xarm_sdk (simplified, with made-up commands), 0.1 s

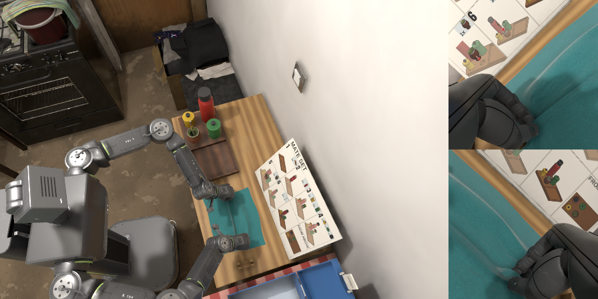R 614 -100 12, 1 0 -100, 99 14 1, 0, tips 13 26 104, 17 37 104, 3 36 105, -10 38 102, -23 40 92. L 586 95 14, 1 0 -100, -99 -13 -1, 0, tips 16 -30 104, 16 -42 105, 7 -41 106, -10 -38 102, -24 -40 92. Base. Camera 564 -289 1300, 3 44 -90, 99 -14 -4
right.set_servo_cartesian([613.9, -100.4, 12.1, 179.5, 0.0, 97.8])
right.set_gripper_position(0)
right.move_thumb(12.5, 25.6, 103.6)
right.move_index(16.6, 37.3, 103.7)
right.move_middle(2.9, 35.8, 104.6)
right.move_ring(-10.3, 38.4, 102.5)
right.move_little(-22.7, 39.6, 92.1)
left.set_servo_cartesian([586.2, 94.6, 13.9, -179.3, -0.2, -82.5])
left.set_gripper_position(0)
left.move_thumb(15.7, -29.8, 103.5)
left.move_index(16.4, -41.7, 104.5)
left.move_middle(6.6, -41.2, 106.3)
left.move_ring(-10.5, -38.3, 102.1)
left.move_little(-23.7, -40.2, 91.8)
base.move(0.0, 0.0, 0.0)

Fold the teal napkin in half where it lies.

right.set_servo_cartesian([623.4, -100.6, 31.4, 179.5, 0.1, 97.7])
right.move_thumb(14.7, 45.9, 96.3)
right.move_index(16.2, 27.0, 98.8)
right.move_middle(4.1, 32.1, 102.2)
right.move_ring(-10.3, 39.2, 102.5)
right.move_little(-22.6, 39.6, 92.1)
left.set_servo_cartesian([597.2, 95.3, 35.8, -179.3, -0.2, -82.5])
left.move_thumb(15.1, -48.7, 95.9)
left.move_index(17.0, -33.5, 100.7)
left.move_middle(4.1, -32.3, 101.5)
left.move_ring(-10.5, -38.7, 102.1)
left.move_little(-23.2, -40.5, 91.8)
